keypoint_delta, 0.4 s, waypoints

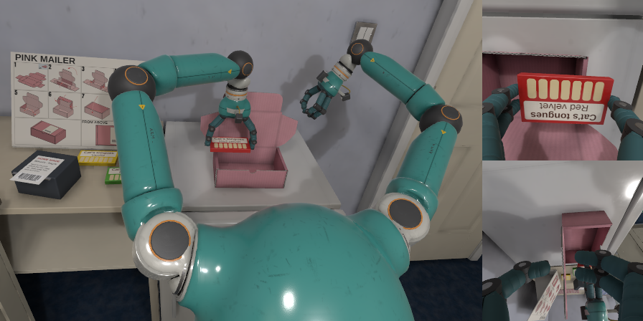R 247 421 945, -53 84 -6, 11 0 -99, 28, tips 0 -23 129, 12 22 131, -12 22 131. L 23 494 837, 0 100 1, -99 0 -11, 114, tips 0 69 146, 12 -62 147, -12 -63 147. Base. Camera 627, 6 55 83, 99 -11 0

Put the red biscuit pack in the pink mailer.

R500500500500501504501501495t500500500i500500500m500500500 L563558512516500502487499498t500485503i500513502m500512502 B500500500
